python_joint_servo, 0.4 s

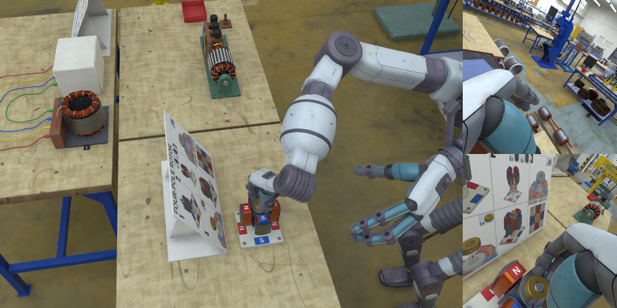R joints 138 10 -110 83 83 -103 135, 797 27 153, -1 -1 -100, 39 -92 1, 31, tips 20 32 153, 33 84 154, 9 83 154. L joints 33 132 28 124 -103 67 -27, 667 323 577, 81 -27 -52, -30 -95 3, 119, tips 21 14 152, 30 -130 154, 6 -130 154. Torso joints 383. Base. Camera 963 770 1267, -6 -65 -76, -100 10 0
right.servo_j([2.405, 0.170, -1.916, 1.450, 1.455, -1.806, 2.359])
right.gripper.move(0.031)
right.move_thumb(0.020, 0.032, 0.153)
right.move_index(0.033, 0.084, 0.154)
right.move_middle(0.009, 0.083, 0.154)
left.servo_j([0.580, 2.296, 0.483, 2.166, -1.806, 1.166, -0.464])
left.gripper.move(0.119)
left.move_thumb(0.021, 0.014, 0.152)
left.move_index(0.030, -0.130, 0.154)
left.move_middle(0.006, -0.130, 0.154)
torso.move(0.383)
base.move(0.000, 0.000, 0.000)

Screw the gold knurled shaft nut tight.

right.servo_j([2.412, 0.192, -1.918, 1.493, 1.410, -1.760, 2.280])
right.gripper.move(0.033)
right.move_thumb(0.020, 0.031, 0.153)
right.move_index(0.033, 0.086, 0.154)
right.move_middle(0.009, 0.084, 0.154)
left.servo_j([0.579, 2.296, 0.483, 2.166, -1.807, 1.165, -0.463])
